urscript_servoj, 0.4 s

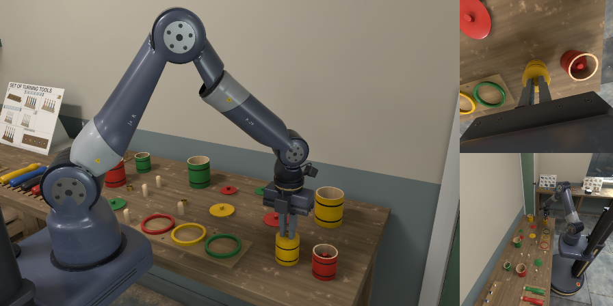R joints 50 45 88 0 47 -50, 359 -353 885, 0 1 -100, 0 -100 -1, 12. Torso joints 530. Base. Camera -388 -658 1432, 79 49 -38, 51 -86 -4
servoj([0.8716, 0.7930, 1.5351, 0.0073, 0.8147, -0.8775])
rq_move(228)
set_torso([0.530])
set_base([0.000, 0.000, 0.0000])

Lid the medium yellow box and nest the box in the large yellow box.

servoj([0.8304, 0.7036, 1.4054, 0.0062, 1.0345, -0.8343])
rq_move(255)
